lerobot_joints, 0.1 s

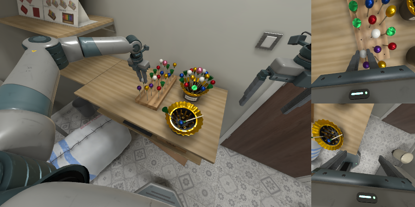R joints 122 53 -107 118 111 -89 62, 504 -281 326, 0 0 -100, 0 -100 0, 128. L joints 95 42 -101 87 88 -72 30, 727 284 161, 20 -5 -98, -26 -97 0, 29. Torso joints 771. Base. Camera 132 22 645, 64 19 -75, 28 -96 0
{"right_j1.pos": 122.4, "right_j2.pos": 53.1, "right_j3.pos": -107.3, "right_j4.pos": 118.2, "right_j5.pos": 110.9, "right_j6.pos": -89.3, "right_j7.pos": 62.0, "right_grip.pos": 100, "left_j1.pos": 95.0, "left_j2.pos": 42.4, "left_j3.pos": -101.2, "left_j4.pos": 86.7, "left_j5.pos": 88.1, "left_j6.pos": -72.0, "left_j7.pos": 29.9, "left_grip.pos": 22, "t1.pos": 771.4, "forward.pos": 0.0, "left.pos": 0.0, "turn_left.pos": 0.0}

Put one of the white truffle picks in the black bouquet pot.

{"right_j1.pos": 122.4, "right_j2.pos": 53.1, "right_j3.pos": -107.3, "right_j4.pos": 118.2, "right_j5.pos": 110.9, "right_j6.pos": -89.3, "right_j7.pos": 62.0, "right_grip.pos": 100, "left_j1.pos": 95.6, "left_j2.pos": 42.5, "left_j3.pos": -101.0, "left_j4.pos": 86.8, "left_j5.pos": 88.5, "left_j6.pos": -72.7, "left_j7.pos": 29.8, "left_grip.pos": 21, "t1.pos": 771.5, "forward.pos": 0.0, "left.pos": 0.0, "turn_left.pos": 0.0}
